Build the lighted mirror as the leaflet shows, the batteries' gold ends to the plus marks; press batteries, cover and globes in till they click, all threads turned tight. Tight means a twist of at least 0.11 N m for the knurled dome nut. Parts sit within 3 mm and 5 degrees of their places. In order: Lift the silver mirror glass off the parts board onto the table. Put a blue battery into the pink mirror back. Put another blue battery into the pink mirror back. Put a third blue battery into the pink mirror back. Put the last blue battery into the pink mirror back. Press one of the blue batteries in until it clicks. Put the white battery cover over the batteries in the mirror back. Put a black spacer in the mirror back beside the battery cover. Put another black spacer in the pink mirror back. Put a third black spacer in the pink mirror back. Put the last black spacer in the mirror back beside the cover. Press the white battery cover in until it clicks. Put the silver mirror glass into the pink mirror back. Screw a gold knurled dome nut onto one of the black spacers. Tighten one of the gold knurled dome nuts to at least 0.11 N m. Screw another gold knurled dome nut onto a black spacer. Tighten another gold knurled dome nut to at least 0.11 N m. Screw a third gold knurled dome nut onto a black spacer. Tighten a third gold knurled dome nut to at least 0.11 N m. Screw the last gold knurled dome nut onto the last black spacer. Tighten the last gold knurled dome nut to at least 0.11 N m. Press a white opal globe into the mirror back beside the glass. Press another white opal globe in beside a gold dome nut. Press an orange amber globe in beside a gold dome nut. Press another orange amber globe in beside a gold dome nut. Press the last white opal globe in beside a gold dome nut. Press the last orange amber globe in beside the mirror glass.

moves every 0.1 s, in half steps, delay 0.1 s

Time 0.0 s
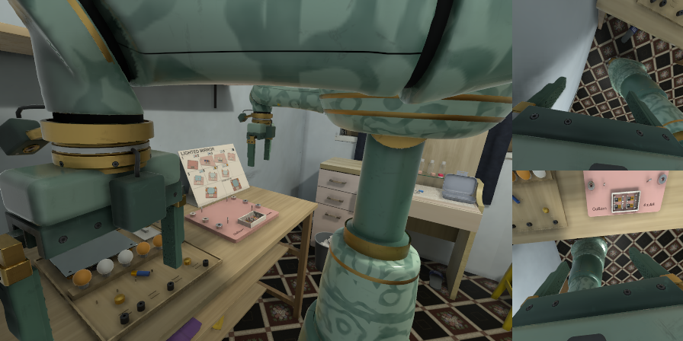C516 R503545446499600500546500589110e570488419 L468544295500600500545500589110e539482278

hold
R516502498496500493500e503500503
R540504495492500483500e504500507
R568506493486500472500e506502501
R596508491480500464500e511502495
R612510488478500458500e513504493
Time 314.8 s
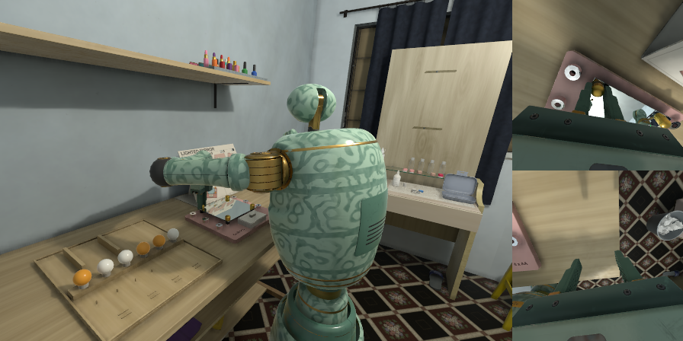C516 R548591565500600500548500588062e617555562 L442613502498600501543500590022e430553430

L500498500498614502500
L500498500500614502500
L500498500500612502500
L500498500498612502500
L500498500498612502500
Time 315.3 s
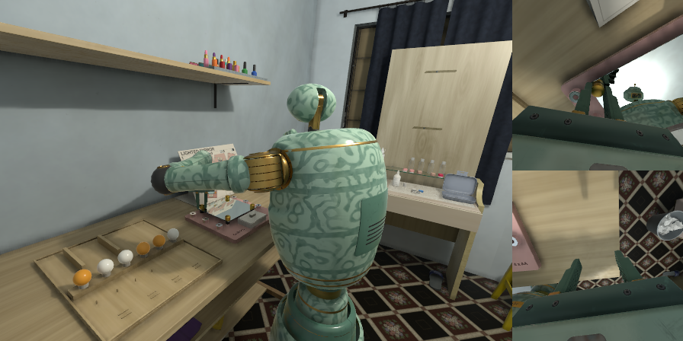C516 R548591565500600500548500588062e617555562 L442613502499600501598501518022e431559429

L500498500498614502500
L500498500500614502500
L500498500500614502500e508526500
L500498500500614502500
L500498500500612502500
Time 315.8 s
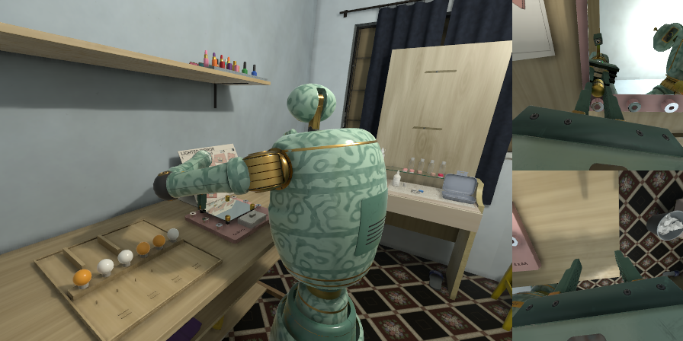C516 R548591565500600500548500588062e617555562 L442613502499600501557501418022e432565430

L500498500500614502500
L500498500500614502500
L500498500500612502500
L500498500500614502500e511526504
L500498500498614502500
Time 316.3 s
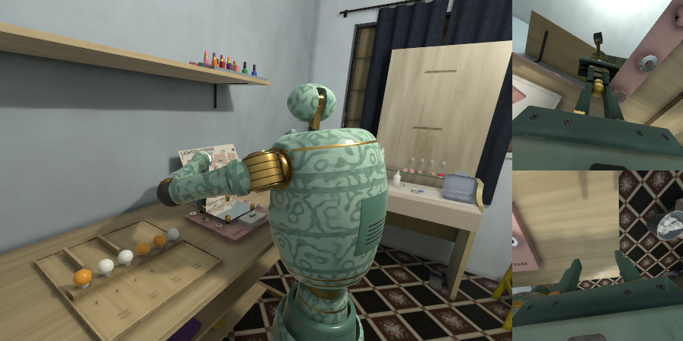C516 R548591565500600500548500588062e617555562 L442613502499600501468501405022e434570430

L500498500498612502500
L500498500500614502500
L500498498500614502500e515526505
L500498498498612502500
L500498498498612502500
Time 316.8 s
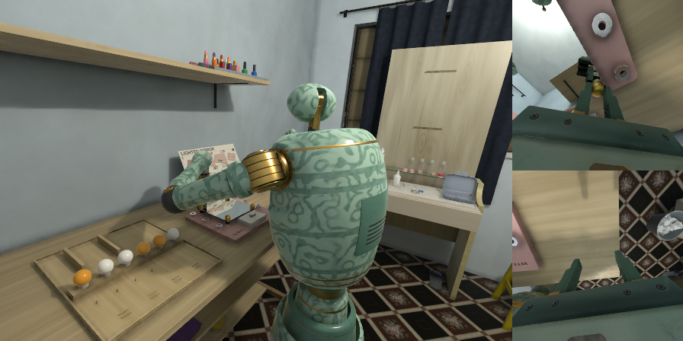C516 R548591565500600500548500588062e617555561 L442613502499600501400499490022e437576431

L500498498498614502500e516526509
L500498498498610502500
L500498500500590502500
L500498500500566502500
L500498500500536502500
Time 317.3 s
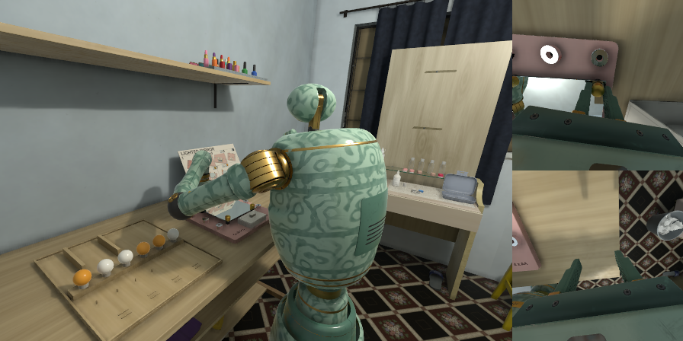C516 R548592565500600500548500588062e617555562 L442613502499600501431498572022e441582433

hold
L500498500500502500500
hold
hold
L500498498500476500510
